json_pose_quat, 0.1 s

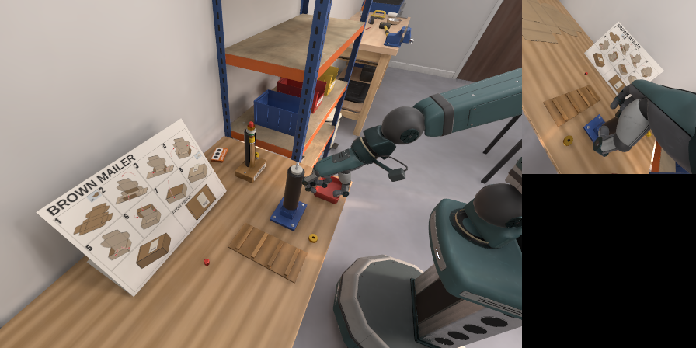R 509 164 985, 0 7 -100, 98 22 2, 25, tips 16 18 107, 16 74 108, 6 44 74. Base. Camera 526 598 1440, 24 -68 -70, -93 -36 3
{"arm": {"position": [0.509, 0.164, 0.985], "rotation": [0.021, -0.624, -0.781, -0.029], "gripper": 0.025, "thumb": [0.016, 0.018, 0.107], "index": [0.016, 0.074, 0.108], "middle": [0.006, 0.044, 0.074]}, "base": [0.000, 0.000, 0.000]}

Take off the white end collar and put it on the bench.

{"arm": {"position": [0.518, 0.156, 1.028], "rotation": [0.026, -0.637, -0.770, -0.030], "gripper": 0.021, "thumb": [0.017, 0.022, 0.106], "index": [0.017, 0.071, 0.107], "middle": [0.006, 0.044, 0.071]}}
